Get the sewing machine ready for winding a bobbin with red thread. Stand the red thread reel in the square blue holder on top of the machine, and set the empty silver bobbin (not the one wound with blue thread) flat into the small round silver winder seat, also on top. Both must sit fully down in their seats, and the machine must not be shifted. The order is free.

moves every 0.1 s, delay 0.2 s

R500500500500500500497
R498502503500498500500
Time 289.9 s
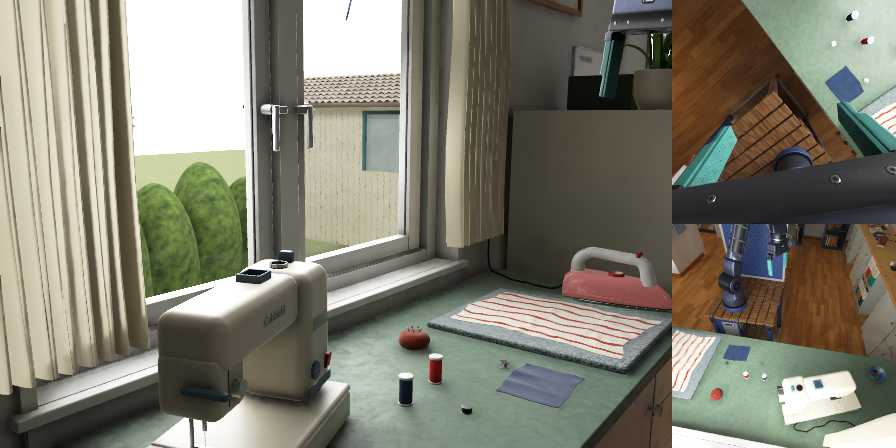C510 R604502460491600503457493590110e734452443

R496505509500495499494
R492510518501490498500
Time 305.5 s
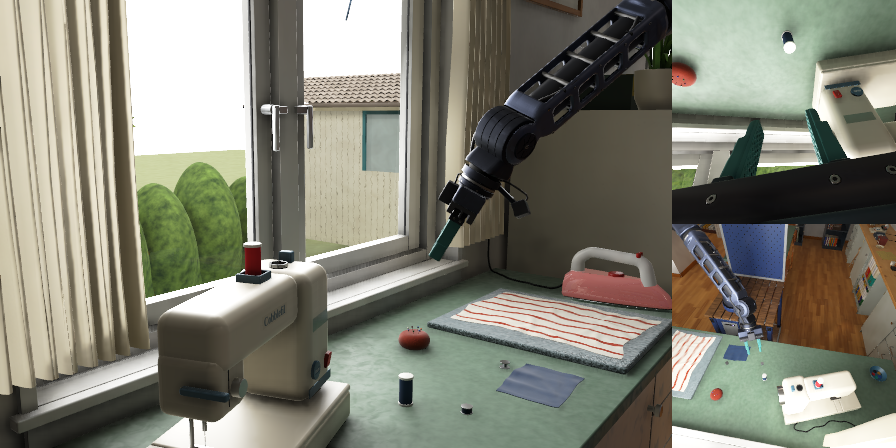C510 R552570526454588511476500403047e680447545

R554544535500509500500
R553547534500509500500
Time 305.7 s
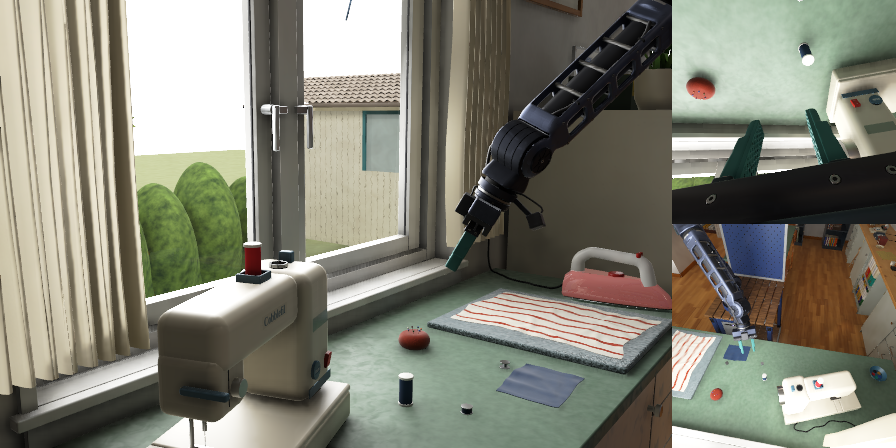C510 R558575531455588513473500404047e681446543

R552548534500508499500
R550549533500507499500e490500494
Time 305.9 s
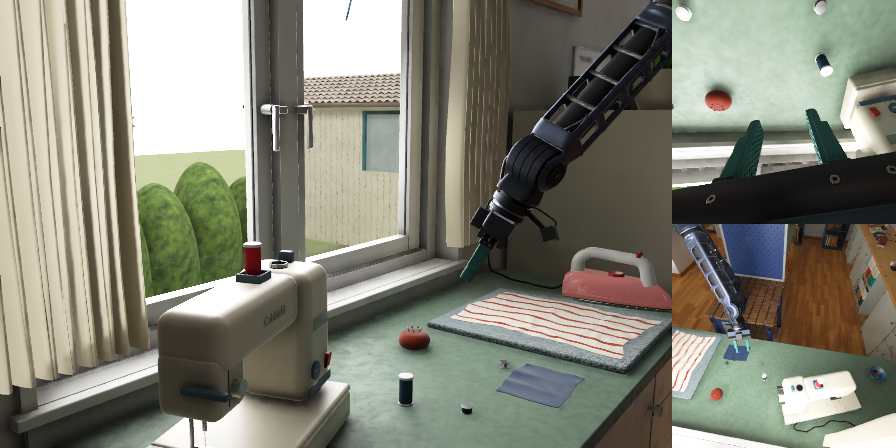C510 R565581536455588515468500405047e683444540

R546548532500506499500e489505510
R543549530500506499500e489512531
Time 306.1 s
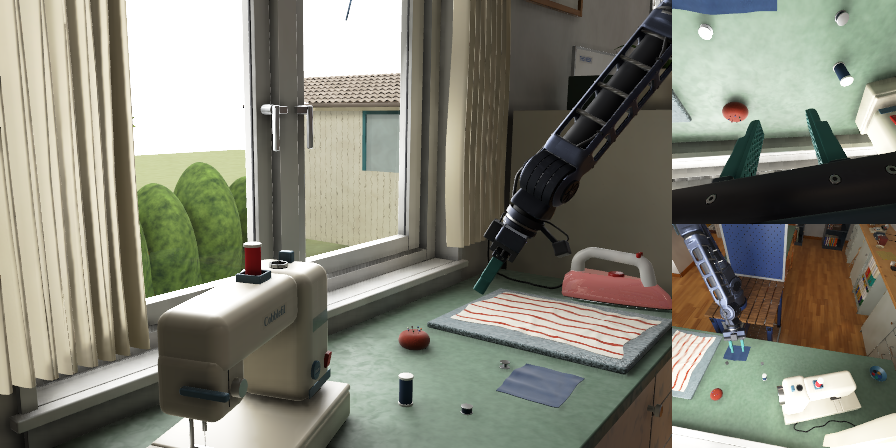C510 R575590543456588517463500407047e682444537

R539551529500505499500e491521554
R535553528500504500500e493529571
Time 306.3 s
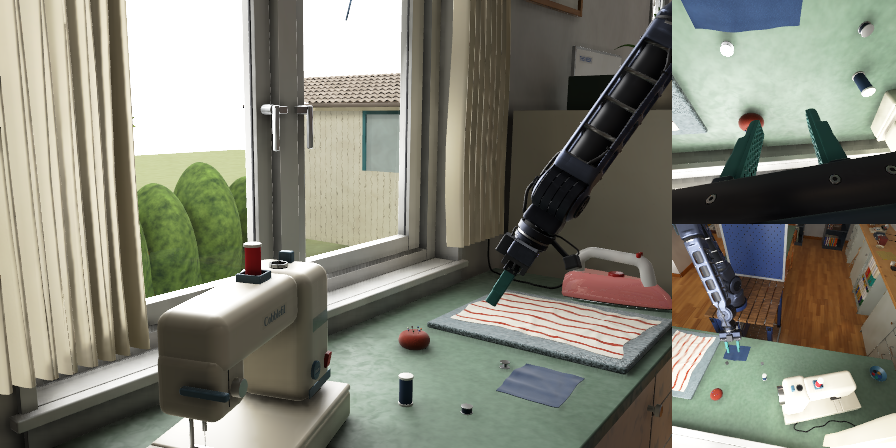C510 R582597548457588518460500408047e681445540

R526550525e493534577
R517544521
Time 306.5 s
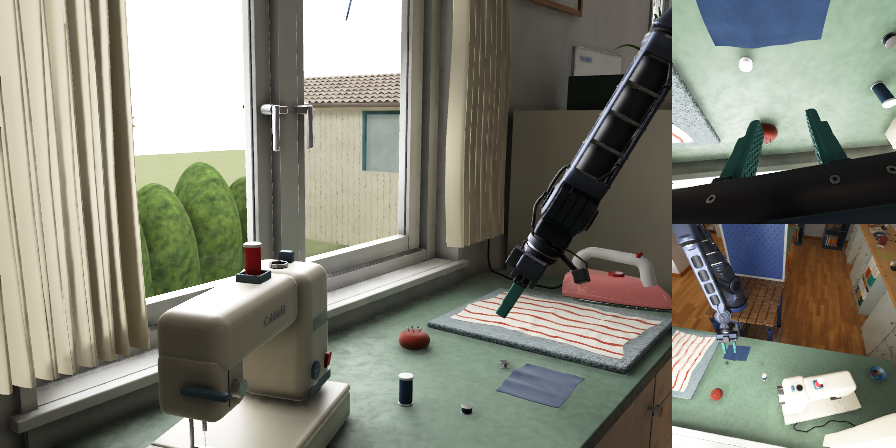C510 R587605553458589520458500409047e679448549

R508535515
R502525510
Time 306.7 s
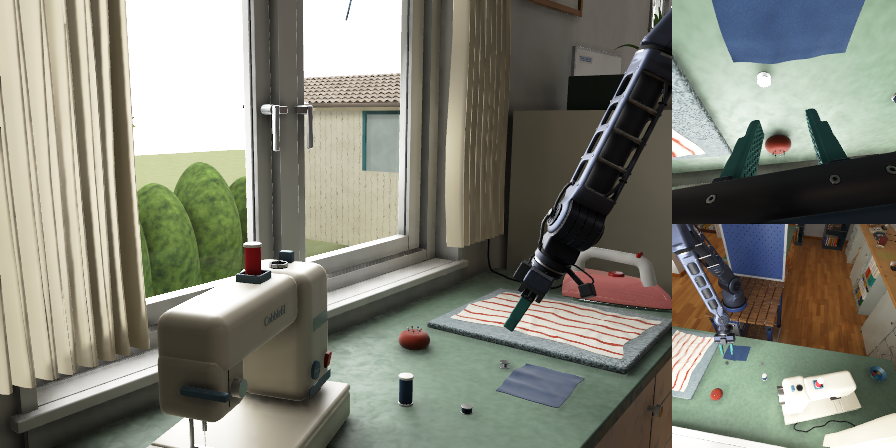C510 R591613557458589520457500410047e677454561

R500515505
hold
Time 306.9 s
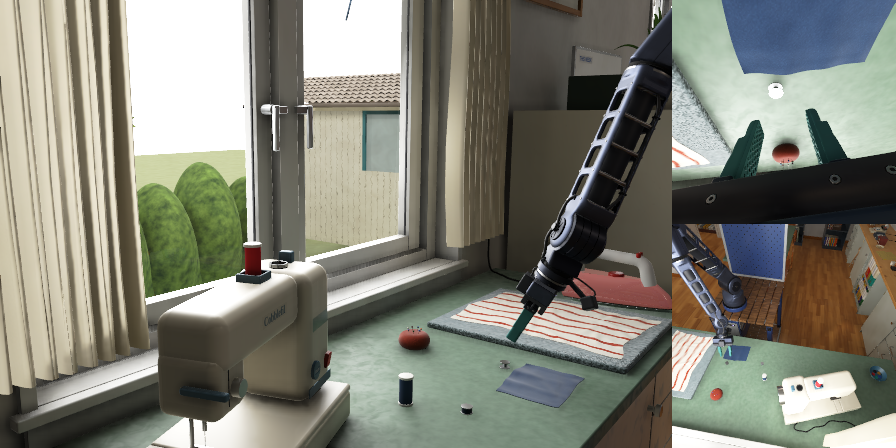C510 R592617559458588520457500410047e677456565

R500503501
hold
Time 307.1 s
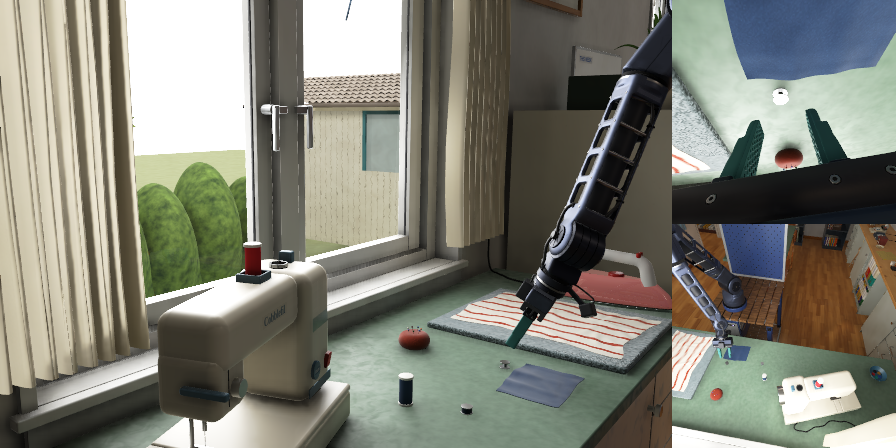C510 R592620560458588520456500410047e675459570

hold
hold
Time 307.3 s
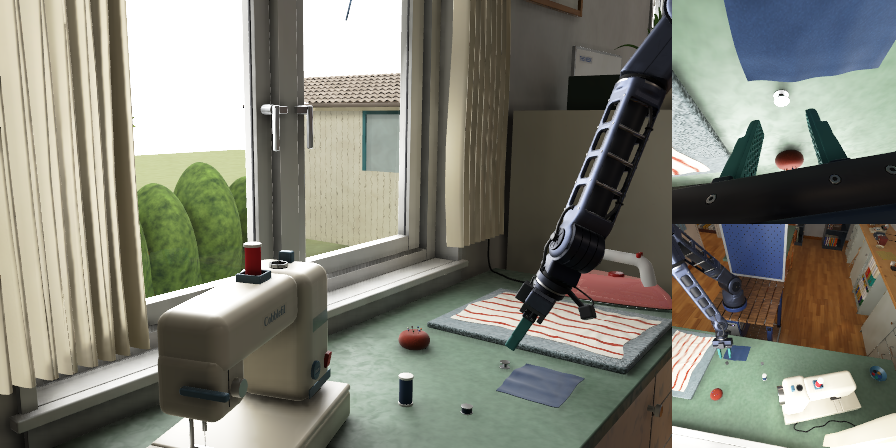C510 R592621560458588520457500410047e675460571

R498504501
R496509502
R493516504500501499500
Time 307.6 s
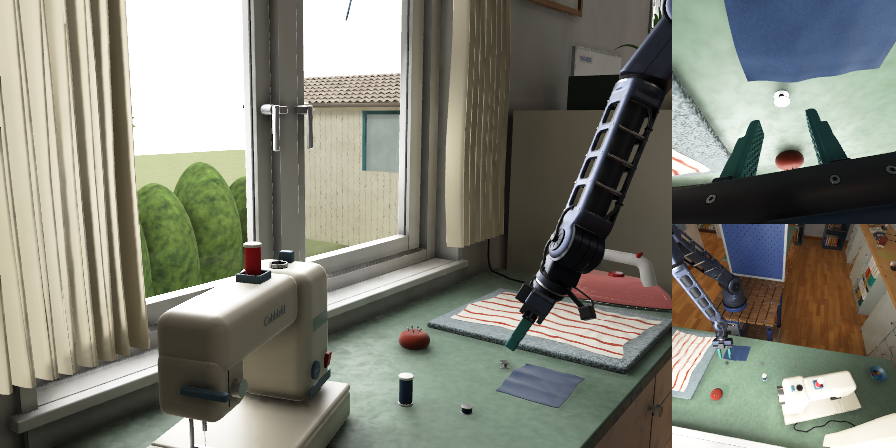C510 R592621560458588520457500410047e675460571

R491521505500501499494
R491521505
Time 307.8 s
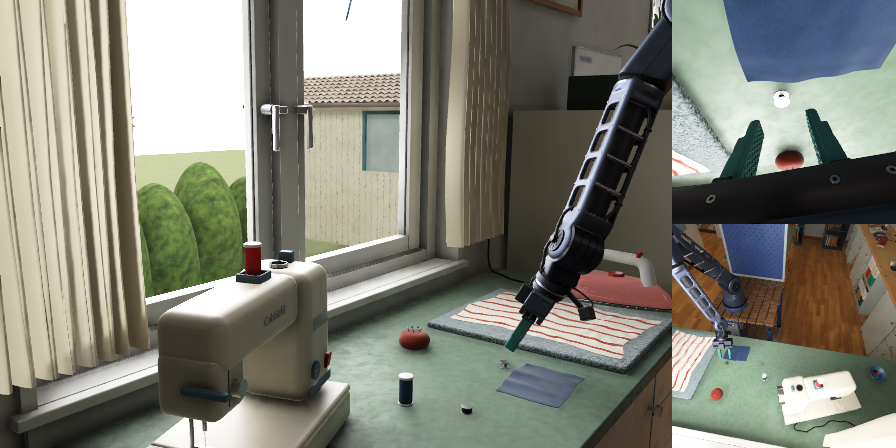C510 R592622561458588520457500410047e674462574

R492519505500501500489
R493515504
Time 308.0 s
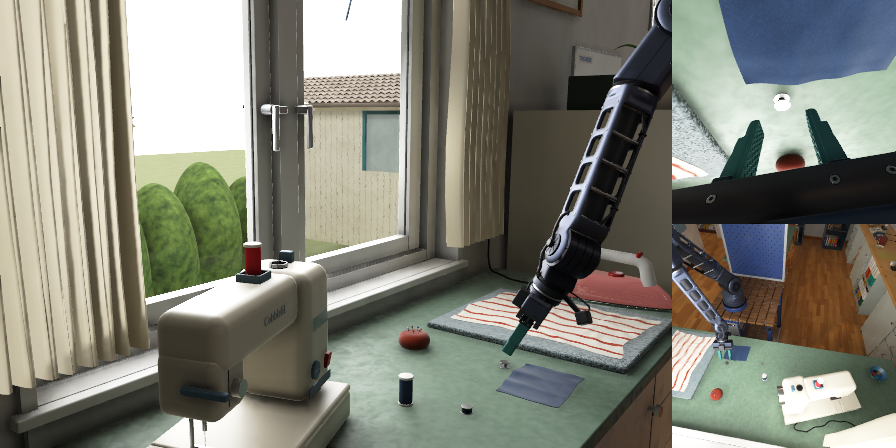C510 R590625561459589520456500410047e671466577

R495512503
R496508502
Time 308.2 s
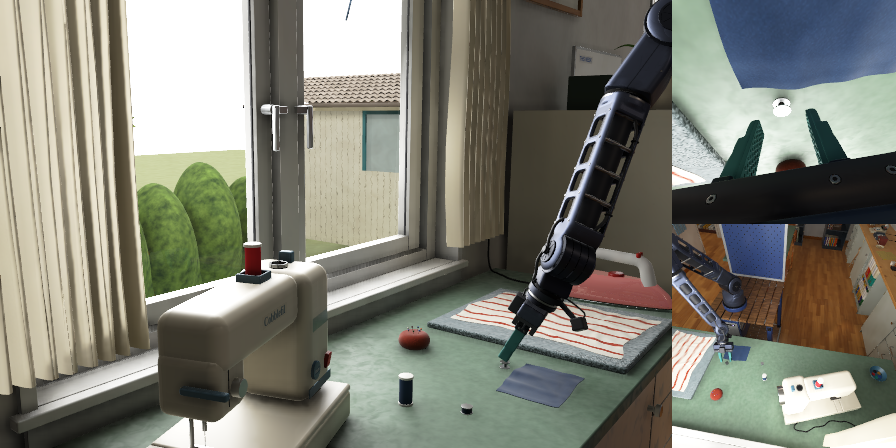C510 R589628562459589521456500410037e669469580

hold
hold
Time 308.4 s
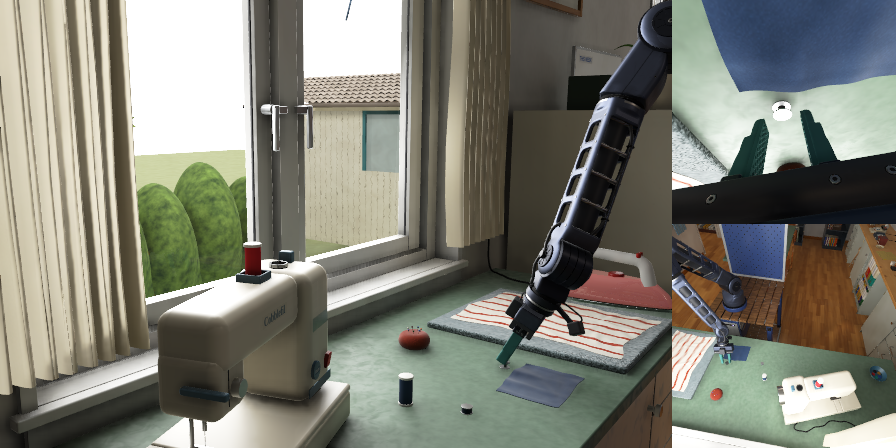C510 R588630562459589521455500411036e668470582

R500501500500500500464
hold
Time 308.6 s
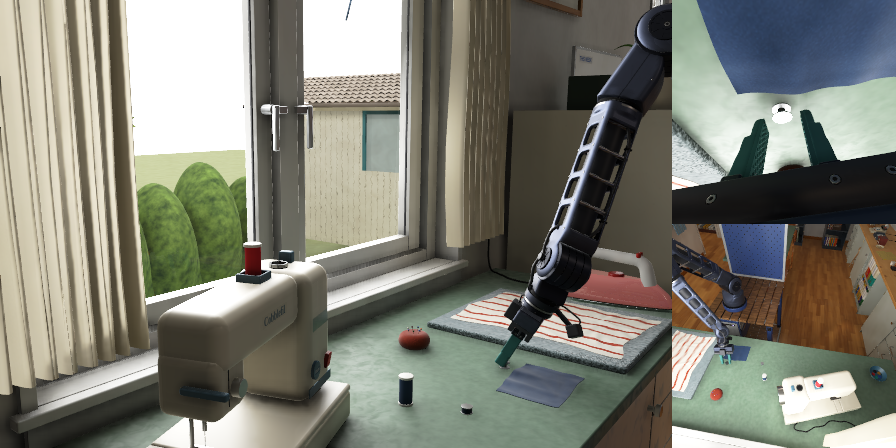C510 R588631563459589521455500411036e668471583

hold
hold
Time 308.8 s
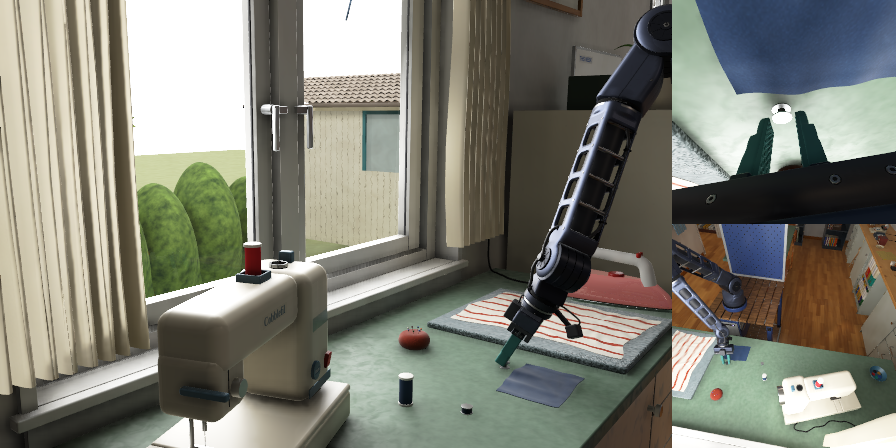C510 R588631563459589521455500411019e668471583

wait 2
R499494500
R497487499e503485482
R493476497e504474468
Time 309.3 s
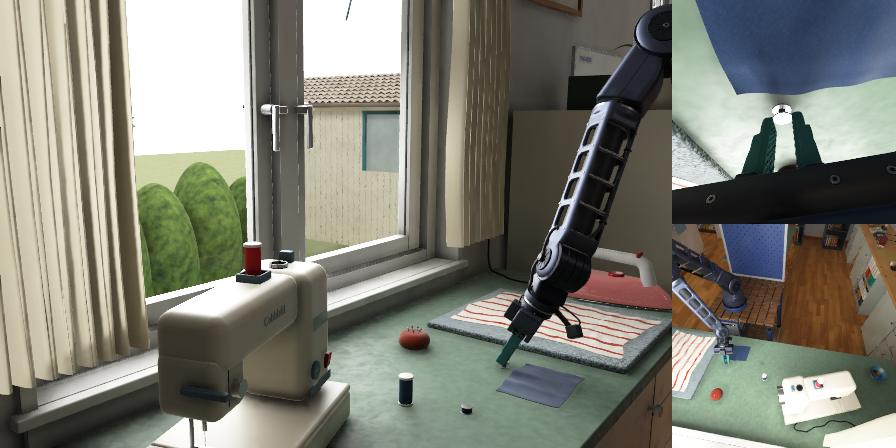C510 R588631563458589521455500411019e668471583

R488466494500499500500
R480455490500496500500
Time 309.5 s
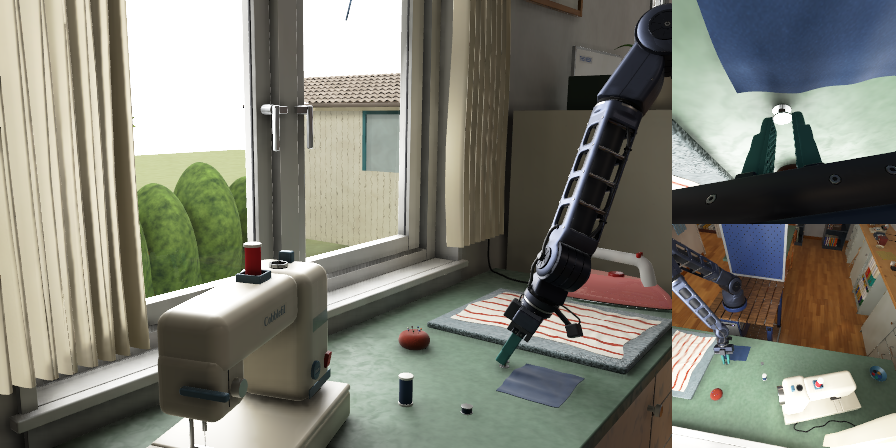C510 R588629563459589521455500411019e668468579

R474448486500493500500
R469446483500491500500
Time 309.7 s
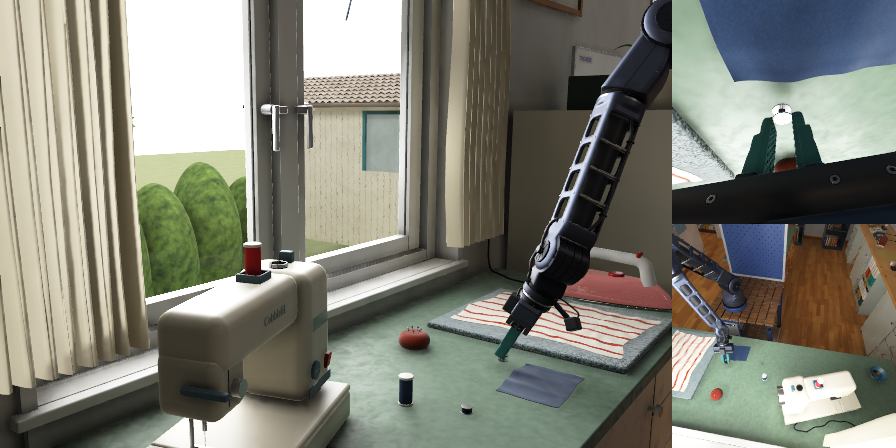C510 R586624562459589521456500410019e669463572

R468447481500490500500
R465449481500488500500e509474448
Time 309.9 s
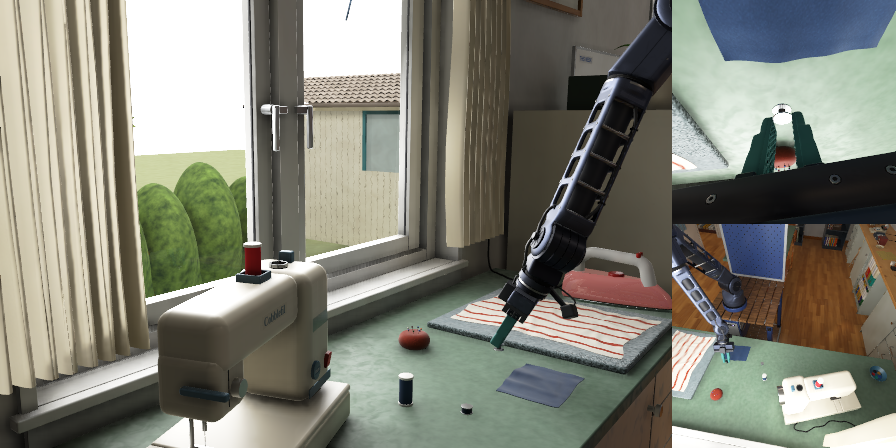C510 R583619560458589520458500409019e670459567

R464450480500487501500e517484475
R461450480499485501500e521493499
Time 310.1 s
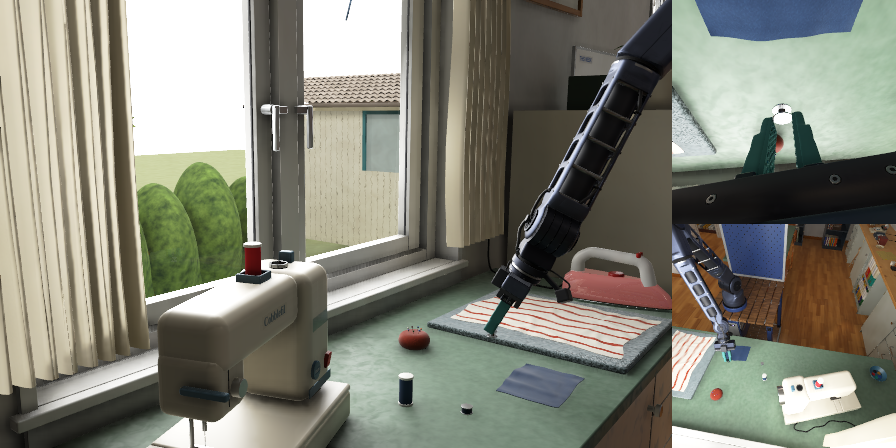C510 R579611557458589518462500407019e671453555

R458449477499483501500e523502519
R455447475499481500500e522509534
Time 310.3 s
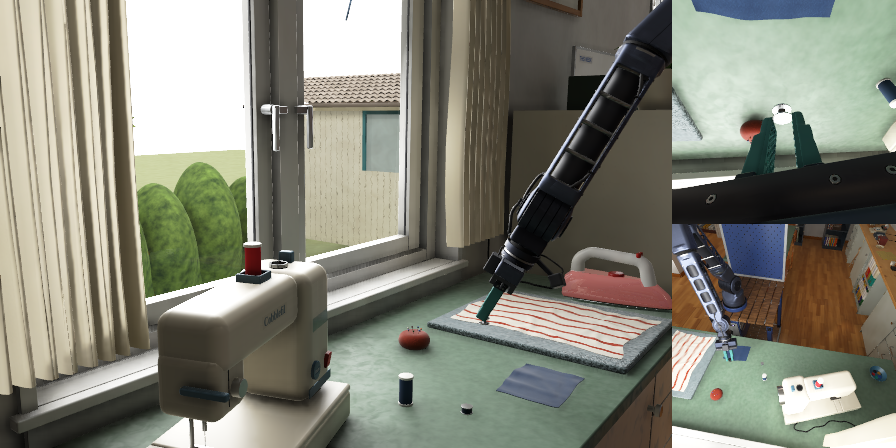C510 R574603554457589515468501405019e673450549

R452446472499479500500e518517547
R451445471500478500500e512523553
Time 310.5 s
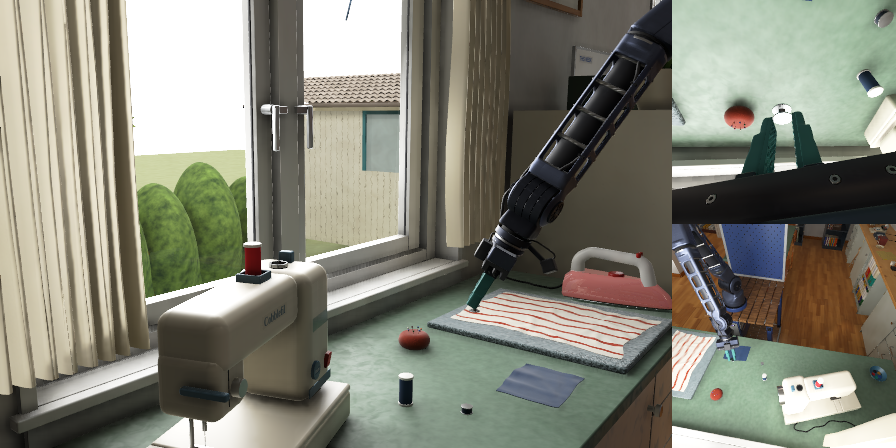C510 R566594550455589511478500402019e678450553

R449446470499477500500
R448447470500477501500
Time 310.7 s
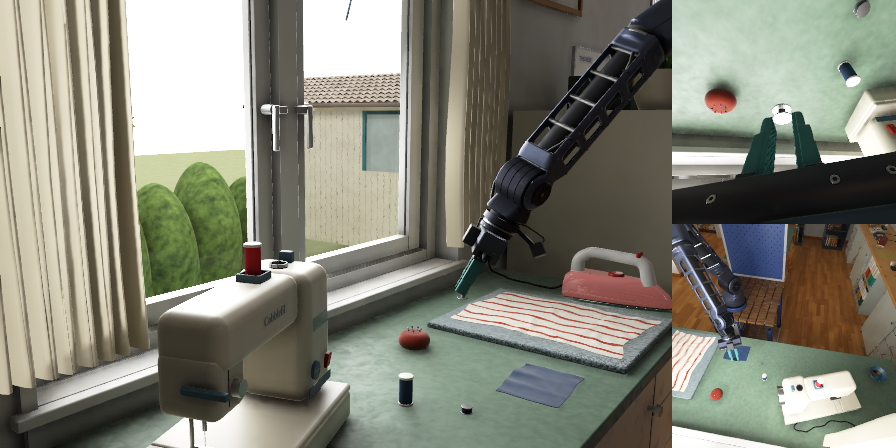C510 R561588547454589507485500401019e679451556

R447449470499477501500
R446451469500477501500e475538546
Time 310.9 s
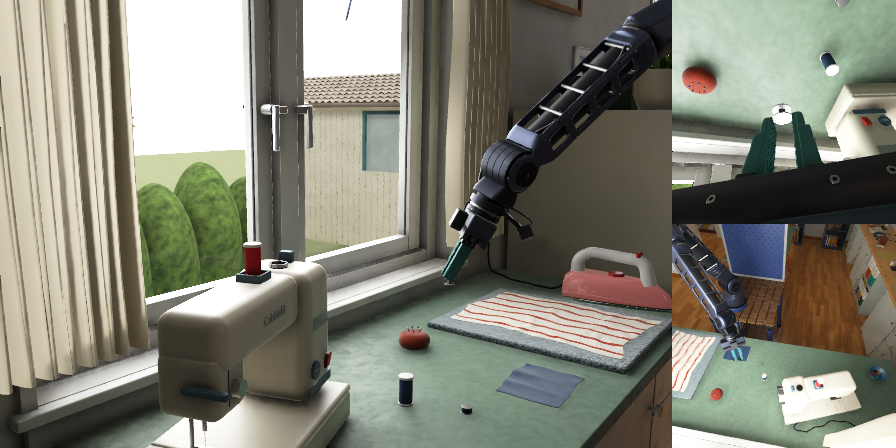C510 R552578541454589500500500400019e679457569

R445454468499477500500e465541542
R443456467500477500500e457542536
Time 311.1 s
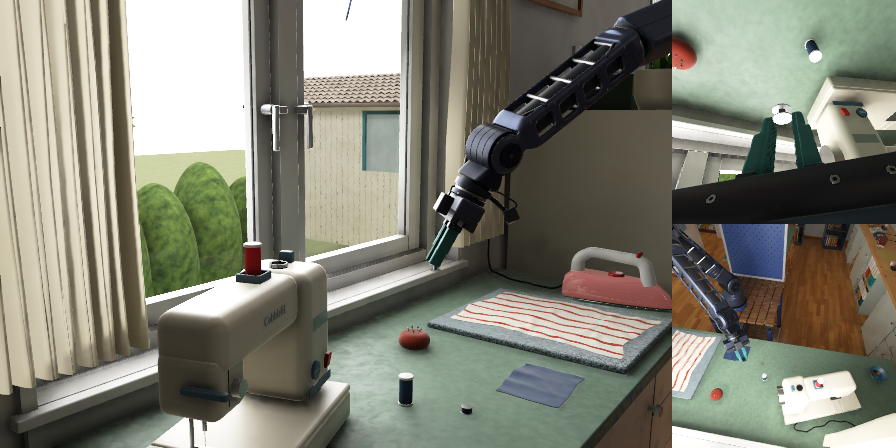C510 R544571536454589495512500401019e676462575

R442459466499477500500
R440462466500478501500
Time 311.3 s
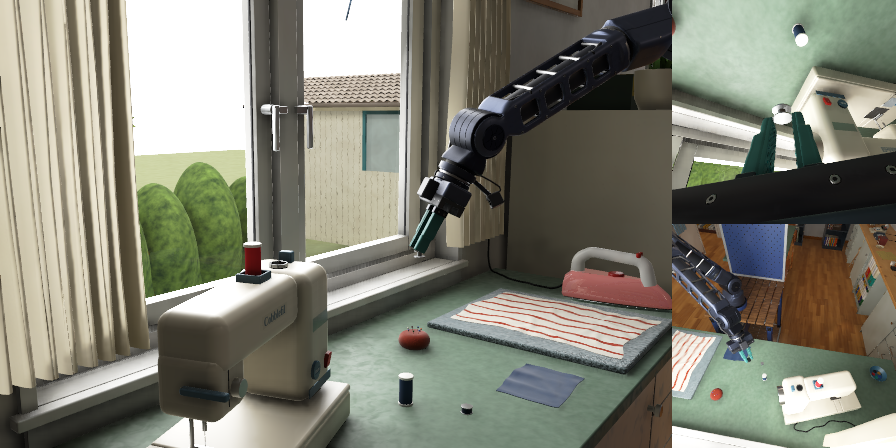C510 R536564531455589489524500403019e670469581

R439467466500479501500
R437471465500480501500e435540501
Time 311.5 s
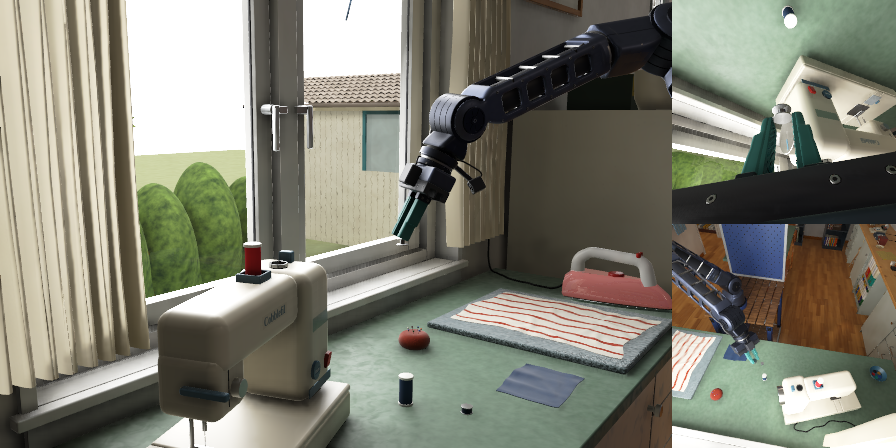C510 R528557526457589484535500406019e662475584

R436477464500481500500e431541495
R435483463500482500500e428543488
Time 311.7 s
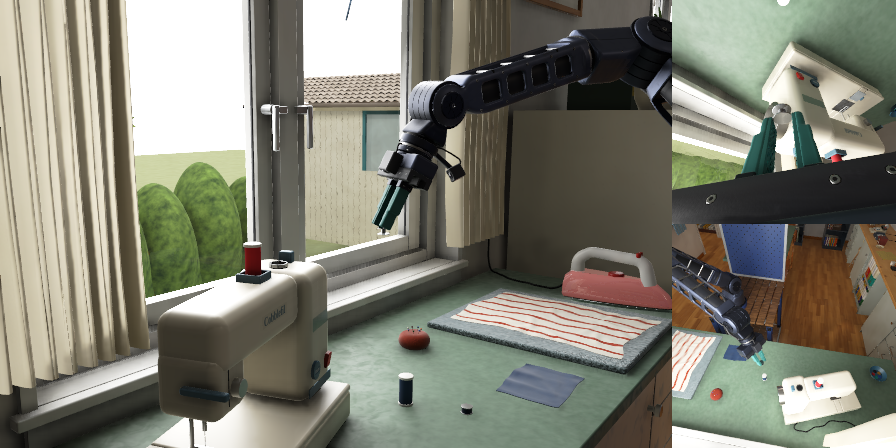C510 R519552521459589479545500411019e653480584

R434493463500484500500
R435502463500486501500
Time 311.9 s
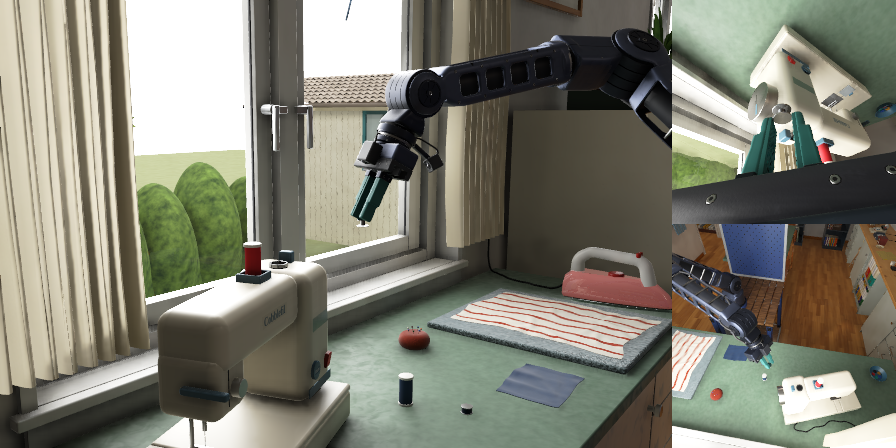C510 R512549517460589476552500414019e648484584

R440513467500489501500
R447520471500492501500e445536474
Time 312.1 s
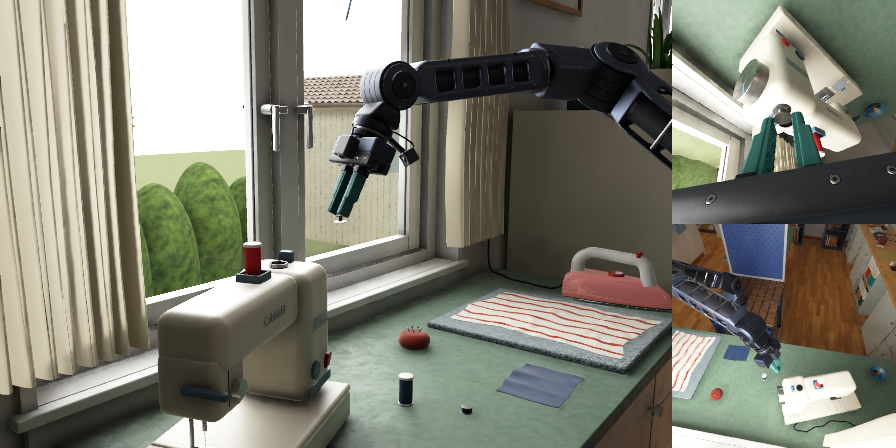C510 R500547509464589472561500421019e631493579

R458522477
R469522483
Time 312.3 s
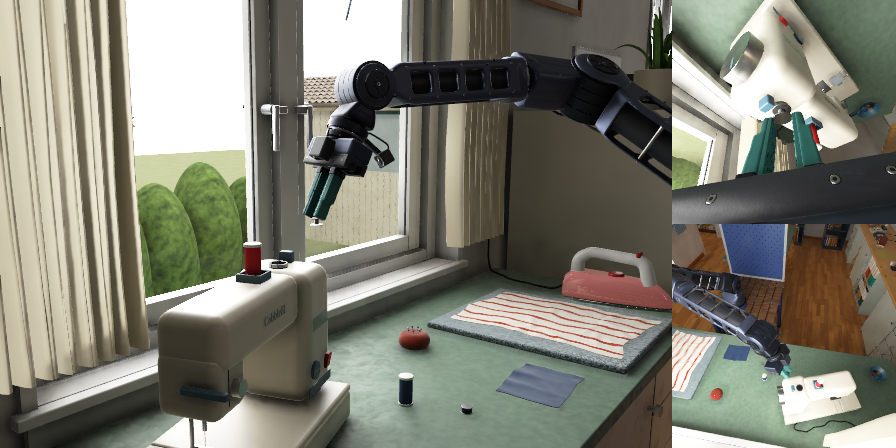C510 R491549504465589469565500424019e623498575

R479517489
R487512493500500500500
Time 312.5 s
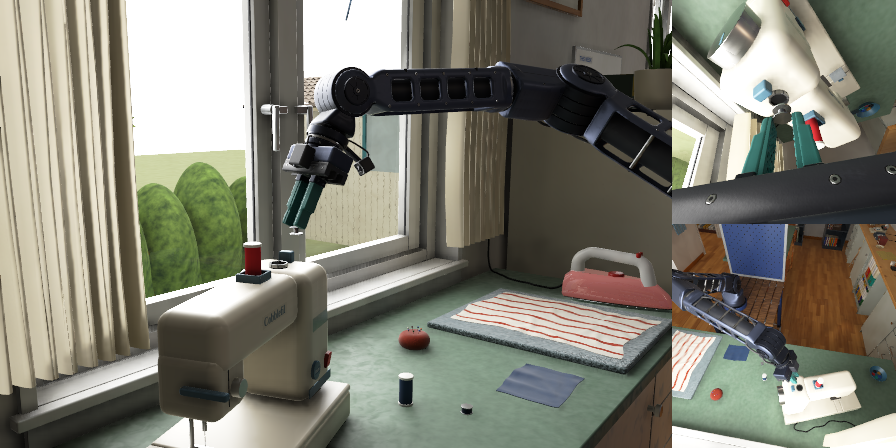C510 R485553500466589469567500426019e617503572

hold
R497504498
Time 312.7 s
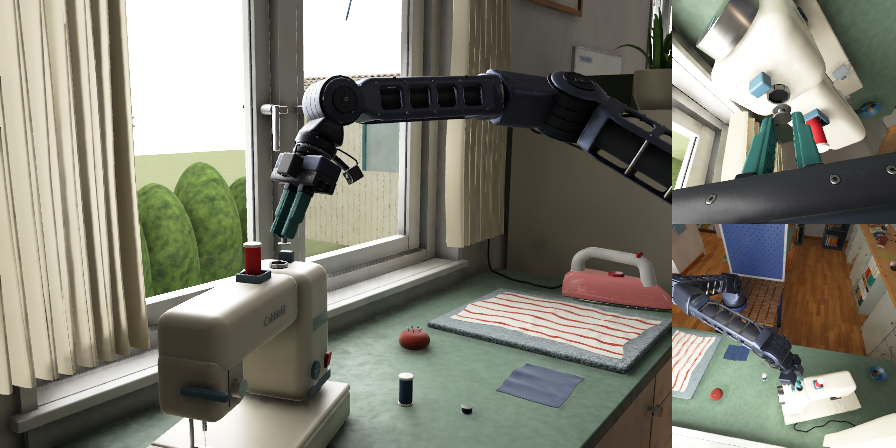C510 R482555499466589469568500426019e616504571

hold
hold
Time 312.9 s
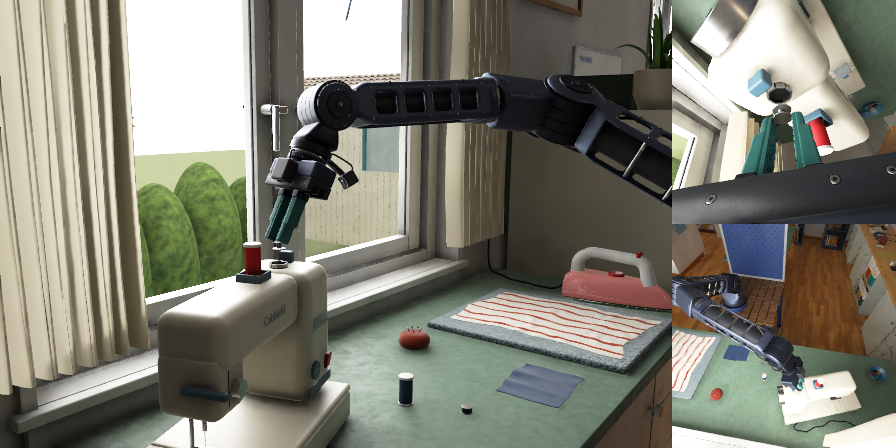C510 R480556498466589468568500426019e614505569

hold
hold
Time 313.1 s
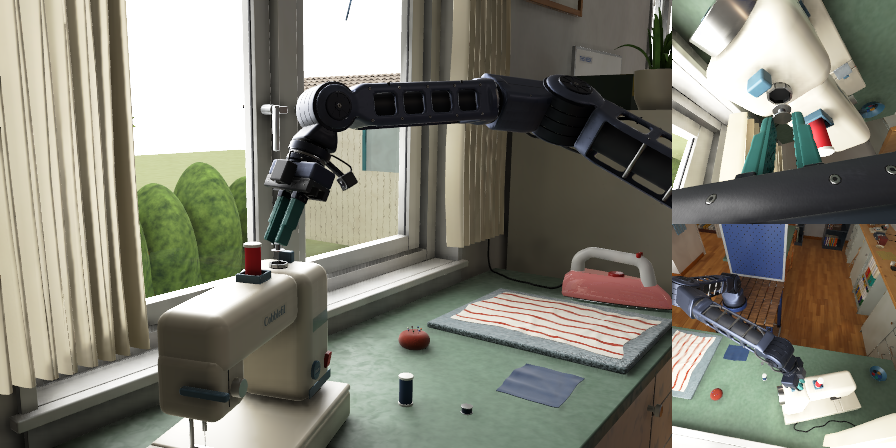C510 R480557498466589468568500426019e614505569

R500500500
R500503500
R500505500
R500507500
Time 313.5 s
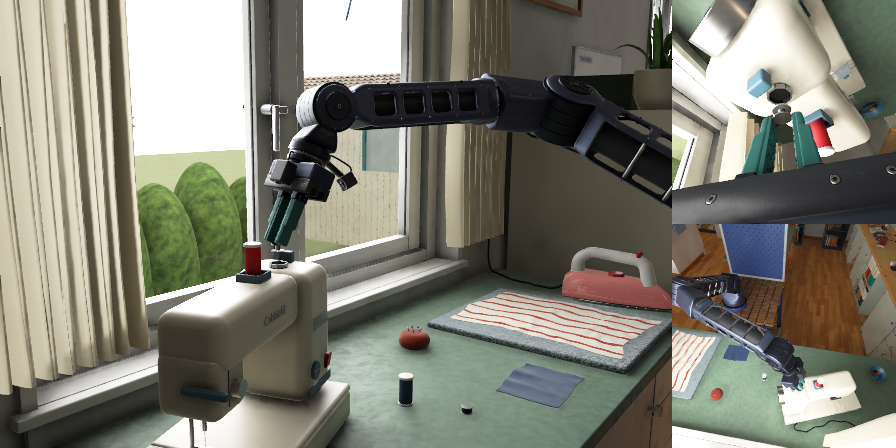C510 R480557498466589468568500426019e614505569

R500507500
R500508500
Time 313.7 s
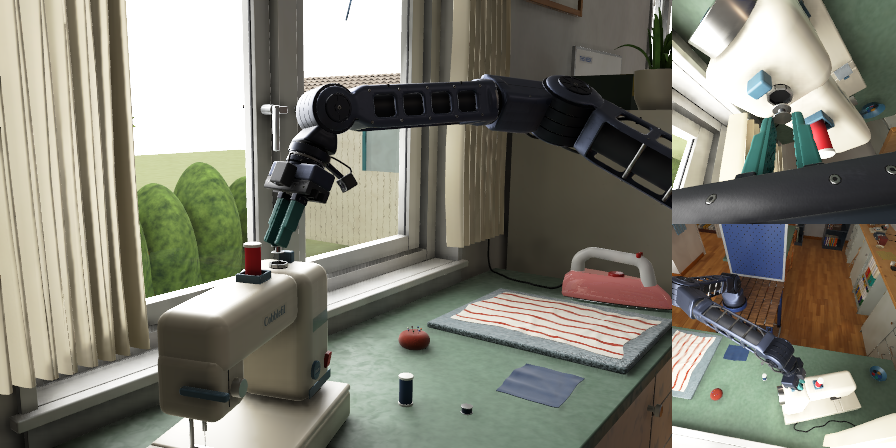C510 R480558498466589469568500426019e614505569

R500508500
R500508500
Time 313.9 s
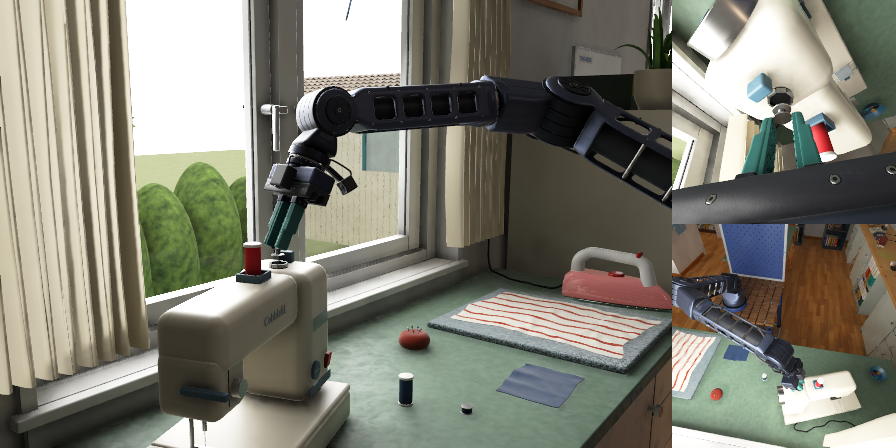C510 R480559498466589469568500426019e614505570

R501508500
R501508500
